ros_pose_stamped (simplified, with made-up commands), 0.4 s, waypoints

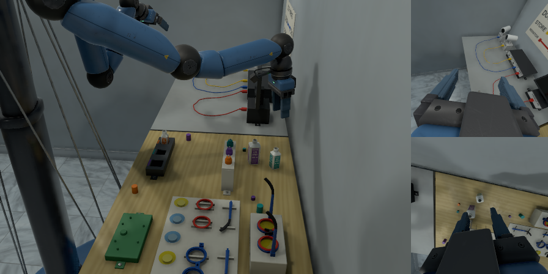R 713 -75 232, 10 1 -99, 10 -100 0, 49. L 354 571 384, 49 65 -58, 80 -61 0, 94. Base. Camera 250 -1130 766, 17 85 -49, 98 -19 0
right_pose: {position: {x: 0.7130, y: -0.0746, z: 0.2317}, orientation: {x: -0.998, y: -0.048, z: -0.052, w: 0.003}}
right_gripper: {position: 0.0492}
left_pose: {position: {x: 0.3541, y: 0.5712, z: 0.3838}, orientation: {x: -0.797, y: -0.395, z: -0.410, w: 0.204}}
left_gripper: {position: 0.0940}
base: {forward: 0.0000, left: 0.0000, turn_left: 0.000}

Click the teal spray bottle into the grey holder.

right_pose: {position: {x: 0.7130, y: -0.0746, z: 0.1917}, orientation: {x: -0.998, y: -0.048, z: -0.052, w: 0.003}}
right_gripper: {position: 0.0498}
left_pose: {position: {x: 0.3541, y: 0.5712, z: 0.3438}, orientation: {x: -0.797, y: -0.395, z: -0.409, w: 0.204}}
base: {forward: 0.0002, left: 0.0003, turn_left: 0.000}
